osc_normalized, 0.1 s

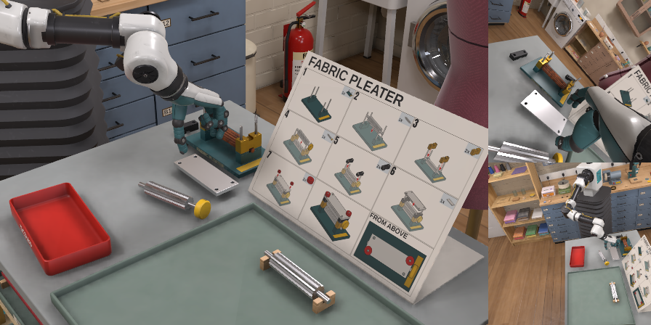R 414 -516 116, 8 -9 -99, 75 66 0, 69, tips 15 5 124, 24 89 125, 6 89 125, -10 40 66, -21 40 59. Base. Camera 429 -1702 786, 5 85 -52, 100 -6 0

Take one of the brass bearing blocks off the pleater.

[0.063, 0.051, 0.051, 0.007, -0.002, -0.037, -0.44, 0.000, 0.000, 0.000, 0.000, 0.000, 0.000, 0.000, 0.000, 0.000, 0.000, 0.000, 0.000, 0.000, 0.000, 0.000, 0.000, 0.000, 0.000]
